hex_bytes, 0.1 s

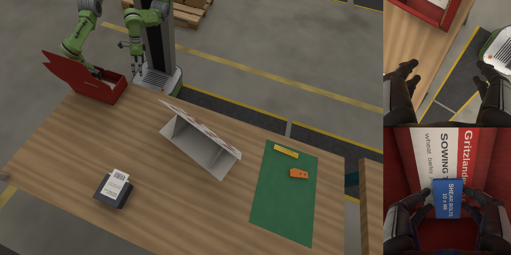R -554 889 735, 0 100 0, -36 0 -93, 63, tips 19 -40 147, 18 39 146, -18 41 146, -18 -39 147. L -271 793 786, -8 97 -21, -8 20 98, 114, tips 18 65 147, 18 -65 147, -18 -65 147, -18 65 147. Base. Camera 1716, 4 89 45, 100 -4 0

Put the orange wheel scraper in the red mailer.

8027F273F7E77FF7FF8028008008008008008008008008008008008008008008008008008004418007D980080082C8008008328008007CD800800800800
